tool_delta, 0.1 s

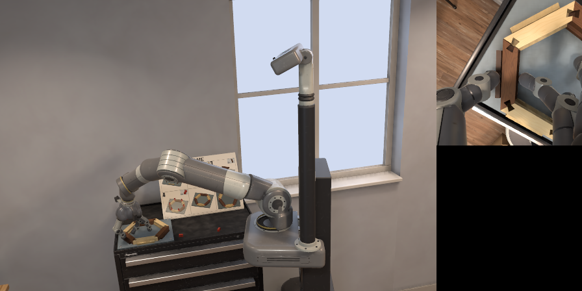R -484 955 1766, -16 96 24, 76 -3 65, 27, tips 0 -26 176, 30 96 176, 0 24 178, -30 95 176. Base. Camera 1007, -2 30 95, 100 7 0

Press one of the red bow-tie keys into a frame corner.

R489522483503497490505t500498500i500521487m500502500r500520489 B500500500
